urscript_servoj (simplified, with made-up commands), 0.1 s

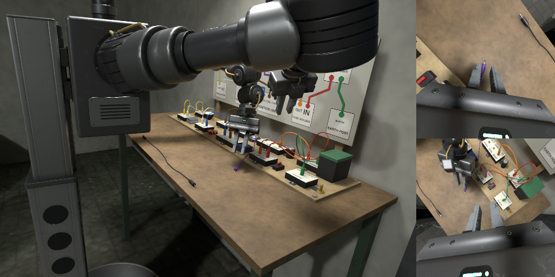R joints 112 61 -90 123 -68 14 86, 493 -271 262, 29 43 -85, 94 -31 16, 20. L joints 93 -5 -105 74 -59 30 39, 462 -110 75, -34 -32 -88, -69 73 0, 21. Torso joints 737. Base. Camera -32 -836 415, 43 84 -33, 90 -43 6
right: servoj([1.9576, 1.0619, -1.5768, 2.1430, -1.1908, 0.2523, 1.4956])
right: rq_move(208)
left: servoj([1.6196, -0.0951, -1.8274, 1.2891, -1.0299, 0.5200, 0.6778])
left: rq_move(207)
set_torso([0.737])
set_base([0.000, 0.000, 0.0000])

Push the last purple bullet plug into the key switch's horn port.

right: servoj([1.9922, 1.1868, -1.5683, 2.1022, -1.2537, 0.3753, 1.5629])
left: servoj([1.6154, -0.0973, -1.8624, 1.2933, -0.9847, 0.5155, 0.6937])
set_base([0.000, 0.000, -0.0003])
